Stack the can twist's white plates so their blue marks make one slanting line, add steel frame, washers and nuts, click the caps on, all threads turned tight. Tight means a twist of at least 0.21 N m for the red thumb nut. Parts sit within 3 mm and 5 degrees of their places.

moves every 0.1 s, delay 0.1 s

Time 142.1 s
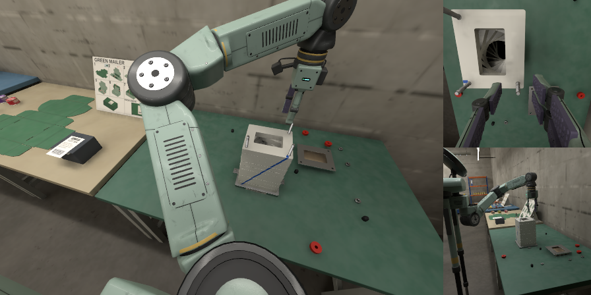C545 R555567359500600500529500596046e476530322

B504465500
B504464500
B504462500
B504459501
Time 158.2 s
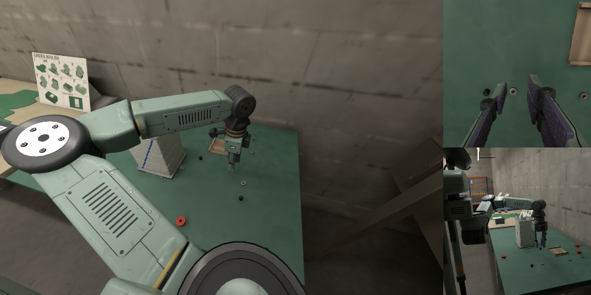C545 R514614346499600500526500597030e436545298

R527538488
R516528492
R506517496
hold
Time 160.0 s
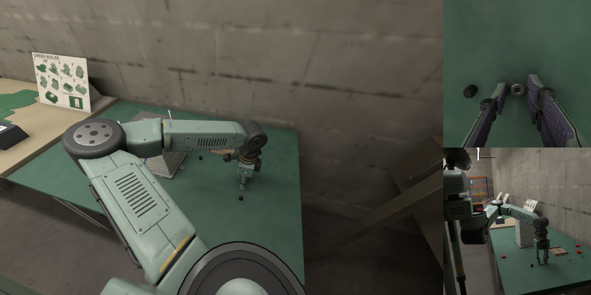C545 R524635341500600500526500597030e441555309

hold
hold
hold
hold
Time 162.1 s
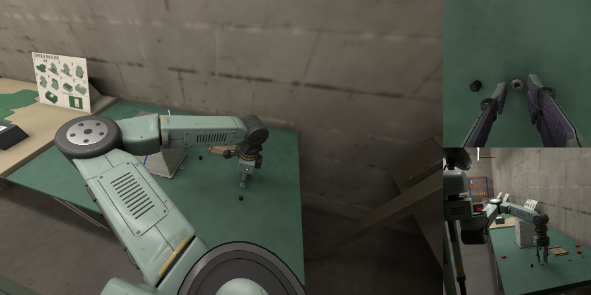C545 R523630341500600500526500597030e441552308

hold
hold
hold
hold
R500502500
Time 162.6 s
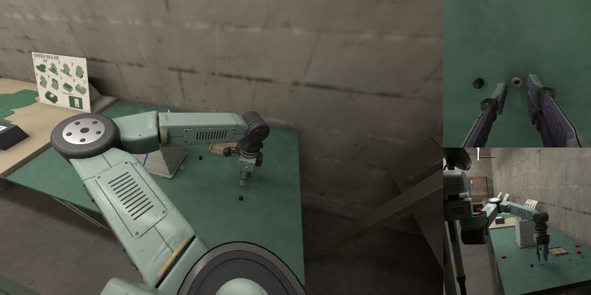C545 R523628341500600500526500597030e441551307

R500505500
R500509500
R500512500
R500514500
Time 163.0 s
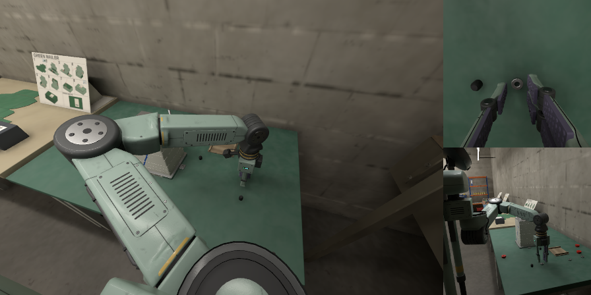C545 R523630341500600500526500597030e441552308

R500513500
R500510500
R500507499
hold
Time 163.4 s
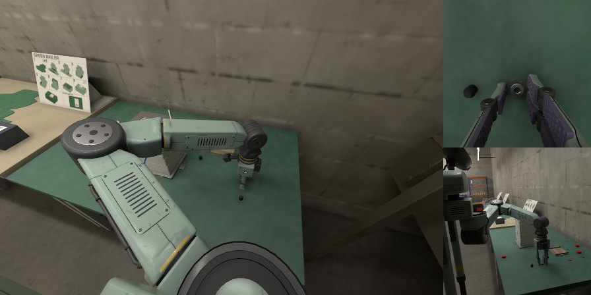C545 R524635341500600500526500597030e441554309

hold
R500503500500500500490
R500503500500500500490
R500503500500500500490
hold
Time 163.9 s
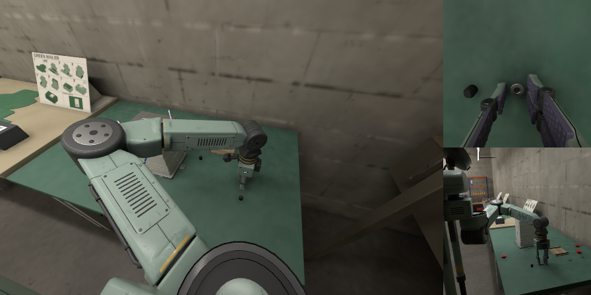C545 R524635341500600500526500597029e441554309

hold
R500503500500500500490
R500503500500500500478
hold
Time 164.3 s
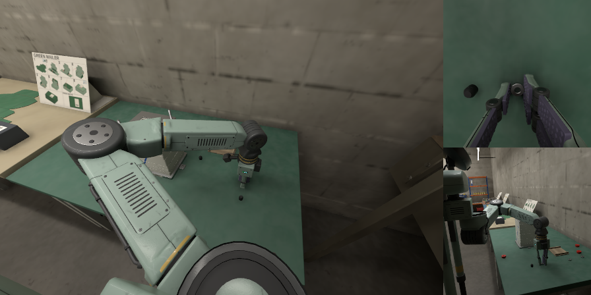C545 R524635341500600500526500597019e441554309

hold
hold
hold
hold
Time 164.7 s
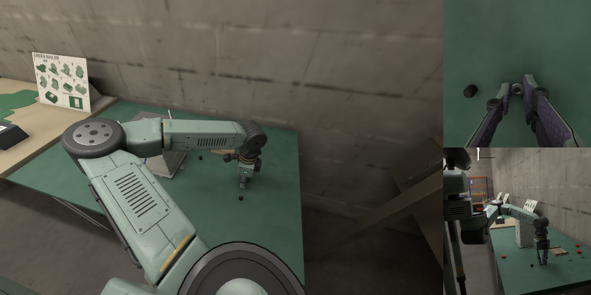C545 R524635341500600500526500597018e441554309

hold
hold
R499503500500500500512
hold
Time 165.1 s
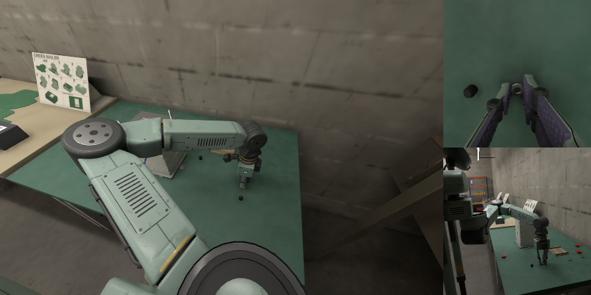C545 R524635341500600500526500597018e441554309

hold
hold
hold
hold
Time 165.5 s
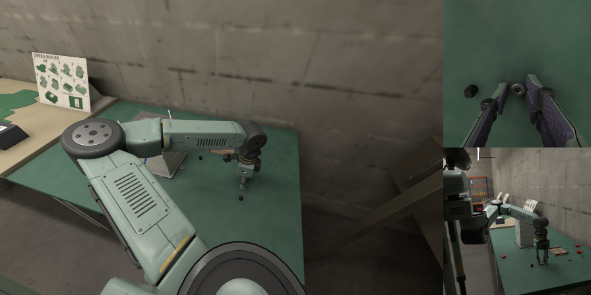C545 R524635341500600500526500597029e441554309

R500501500
R500498500
R500492501
R500484500e498496497
R500482500
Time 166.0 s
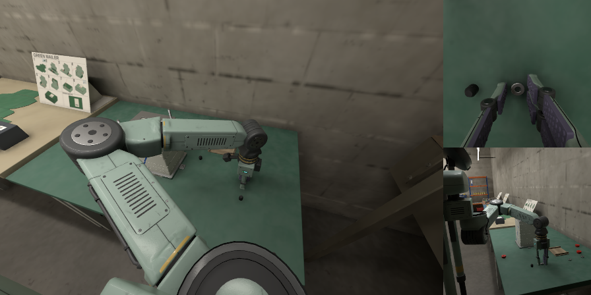C545 R524634341500600500526500597030e441553309

R500487500
R500493500
R500497500
hold
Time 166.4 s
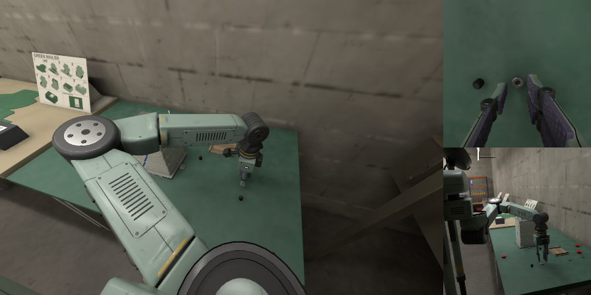C545 R523628341500600500526500597030e441552308

hold
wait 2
R500502500
R500505500
R500509500
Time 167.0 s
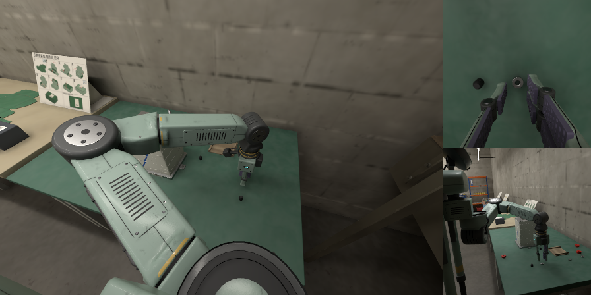C545 R523628341500600500526500597030e441552308

R500512500
R500514500
R500513500
R500510500
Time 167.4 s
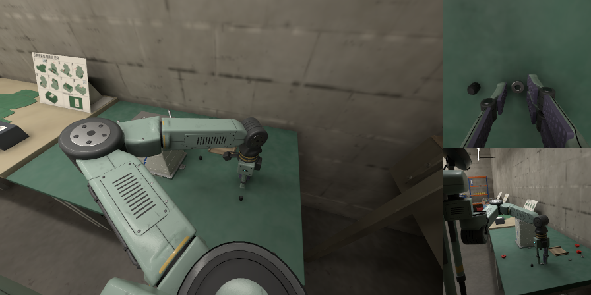C545 R523634341500600500526500597030e441554309

R500506500
R500503500501500500500
hold
R500503501500500500470
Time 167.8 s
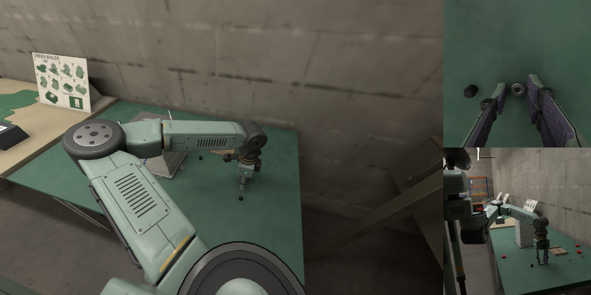C545 R524635341500600500526500597030e441555309

hold
hold
hold
R499503500
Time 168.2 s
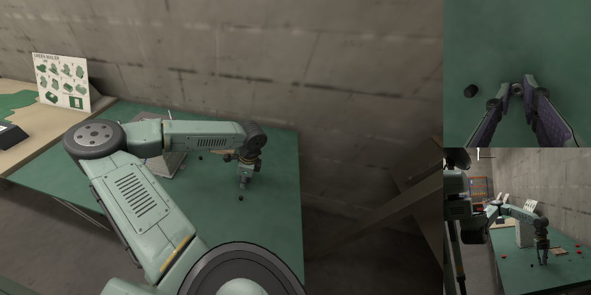C545 R524635341500600500526500597018e441555309

hold
hold
hold
hold
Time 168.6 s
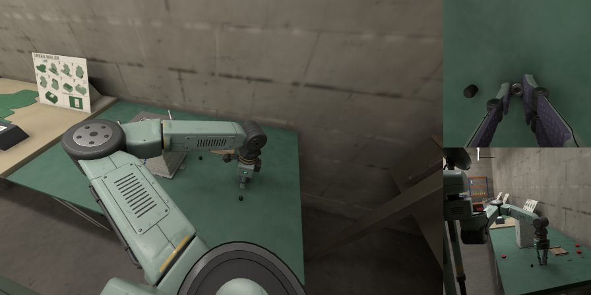C545 R524635341500600500526500597017e441555309

hold
R499503501500500500512
hold
hold
hold
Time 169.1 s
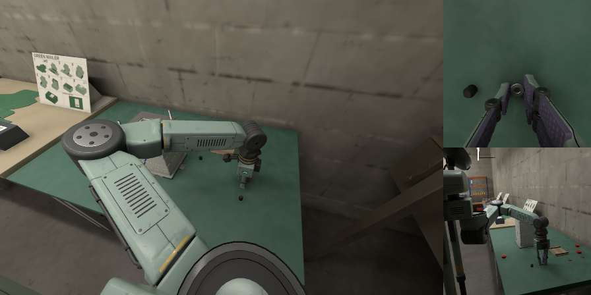C545 R524635341500600500526500597023e441555309

hold
hold
R500501500
R500498500
R500492500
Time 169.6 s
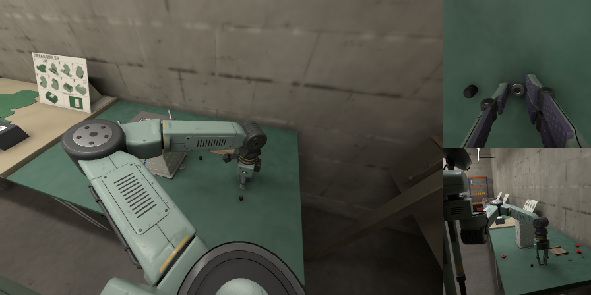C545 R524635341500600500526500597028e441555309

R499484500
R499483500
R500487500
R501492500
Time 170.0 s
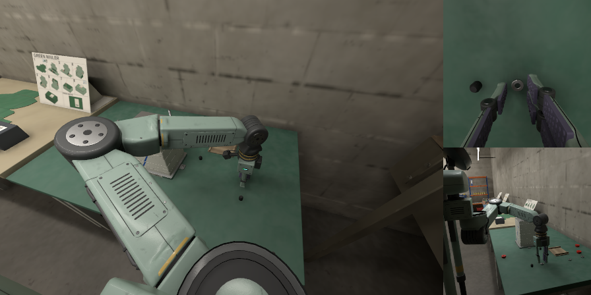C545 R523630341500600500526500597030e441552308

hold
hold
hold
hold
R500503500
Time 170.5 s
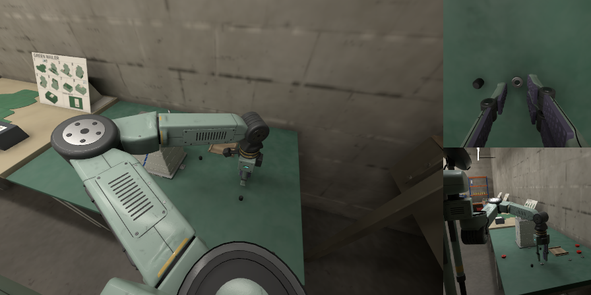C545 R524628341500600500526500597030e441551307

R500507500
R500513500
R500516500
R500515500
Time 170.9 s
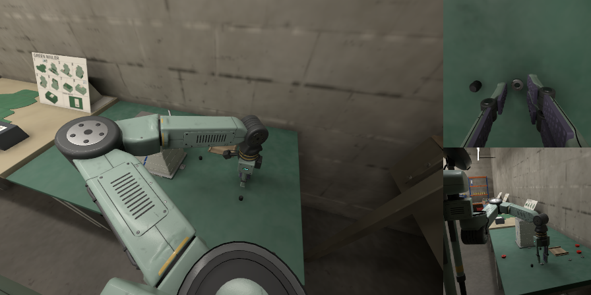C545 R523632341500600500526500597030e441552308

R500510500
hold
hold
R499501500500500500470
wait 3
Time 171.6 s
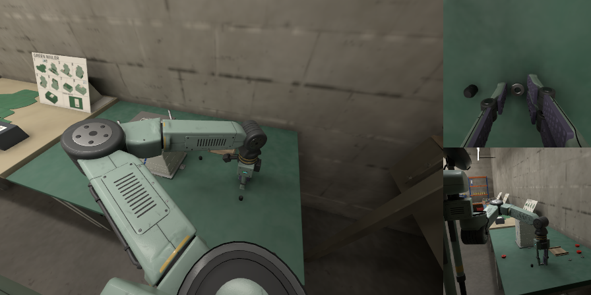C545 R523635341500600500526500597029e441554309

hold
hold
hold
hold
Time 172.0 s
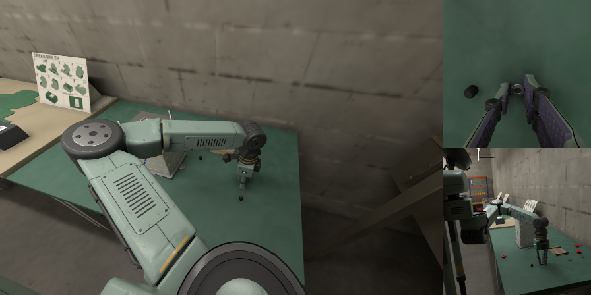C545 R523635341500600500526500597019e441554309

hold
hold
hold
hold
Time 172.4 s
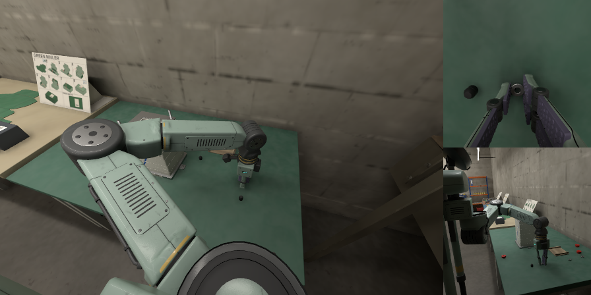C545 R523635341500600500526500597018e441555309

hold
hold
R500501501
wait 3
R500497500
R499491500
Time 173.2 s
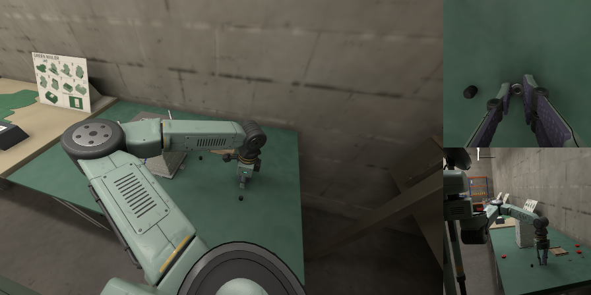C545 R523635341500600500526500597017e441555309

R495479500
R489469501
R477461503e486487476
R465457505e481488468
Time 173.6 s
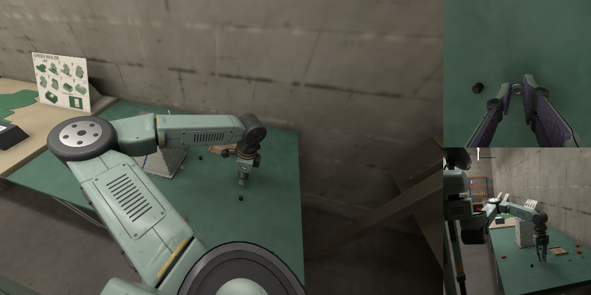C545 R521627341500600500526500597017e439550305

R458455506e480489464
R456455506
R455455507500500501500
R455454507
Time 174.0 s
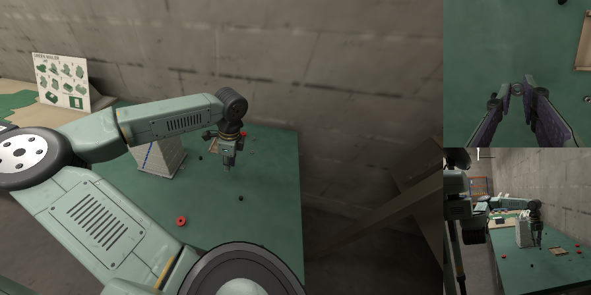C545 R505609343501600500526499597017e431546290

R456455506
R455454506
R455454507
R455455507
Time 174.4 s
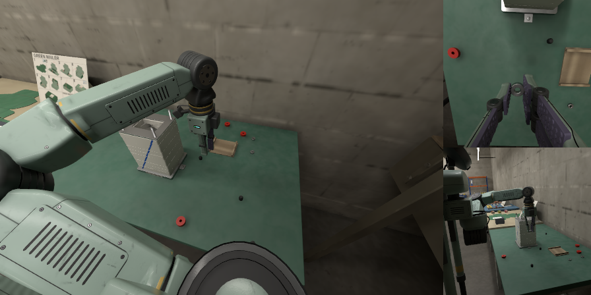C545 R486589346500600501526499597017e427541278

R453459507e500494489
R452464507e498502495
R449472507e497505497
R450482507
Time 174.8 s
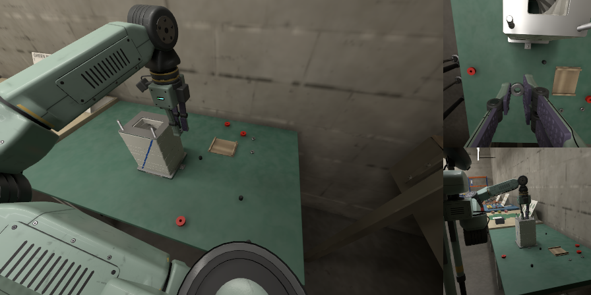C545 R467571349501600501526499597017e427539273

R460492506
R474498504
R486501502
R495501501
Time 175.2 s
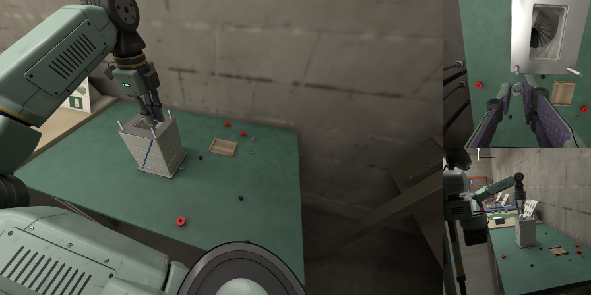C545 R450566351500600500526500597017e426540271

hold
hold
R499501501
R497503501
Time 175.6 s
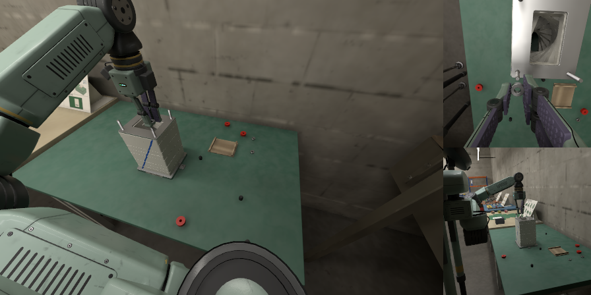C545 R449566352500600500526500597017e426540271

R495505502
R494508502
R496510501
R499511500
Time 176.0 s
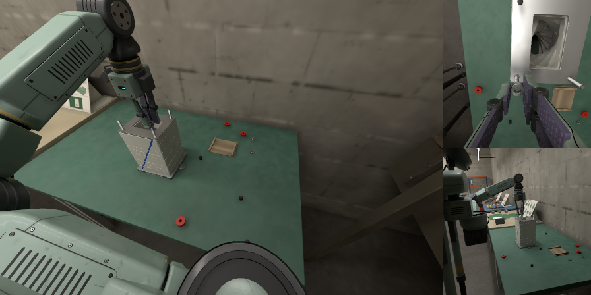C545 R447569352500600501526500597017e425541271

R500513500e499499496
R500516500e501493494
R500518500
R500518500
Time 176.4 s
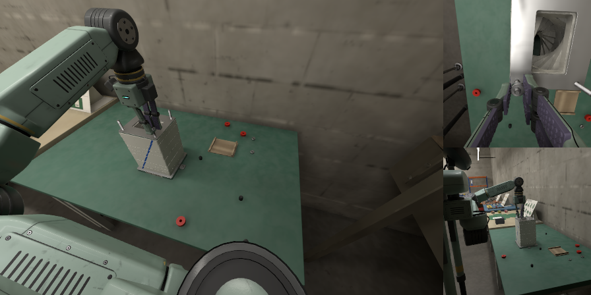C545 R447575352500600500526500597017e425541269

R500514500
R500508500
hold
R500501500500500500512
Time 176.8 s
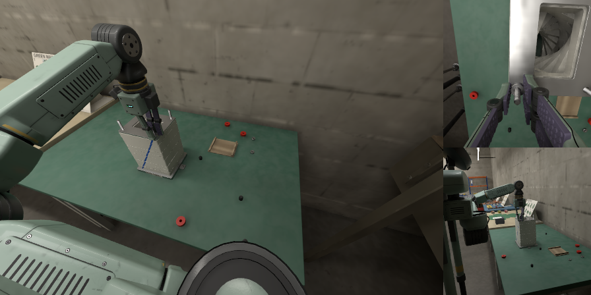C545 R447580352500600500526500597017e424543268

hold
hold
hold
hold
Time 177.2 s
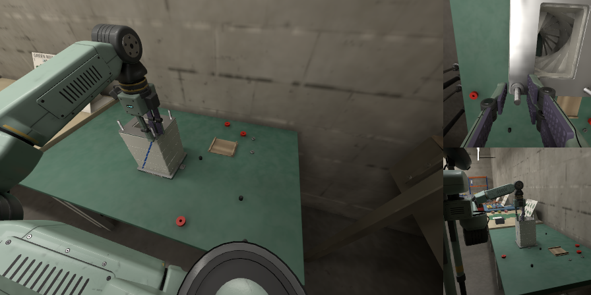C545 R447581352500600501526500597029e423544268

hold
R500494500
R500486500
R500474500
R501466500e506490508
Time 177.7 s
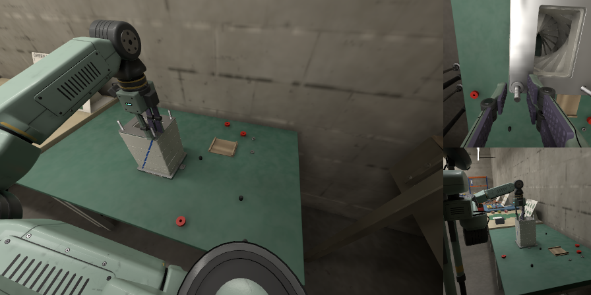C545 R447578352500600501526499597029e424542268

R504465502e506493513
R509471504e506495516
R523491508e506498517
R536513512
